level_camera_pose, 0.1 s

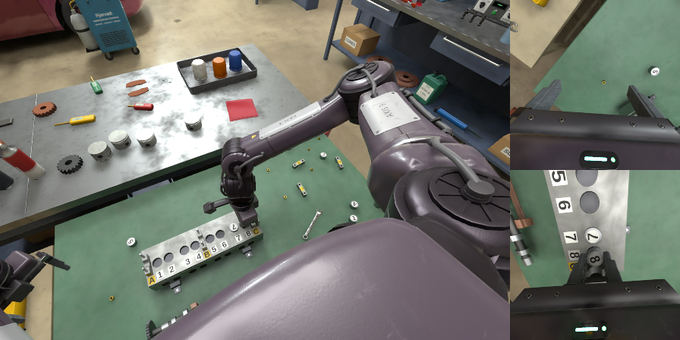R -35 684 301, 0 100 0, -44 1 90, 26. L -496 608 90, 0 100 0, 41 0 91, 110. Base. Head -36 54. Camera 790, 0 81 59, 100 0 0
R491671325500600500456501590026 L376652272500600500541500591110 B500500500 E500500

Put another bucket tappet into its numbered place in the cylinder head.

R491673325500600500456500590001
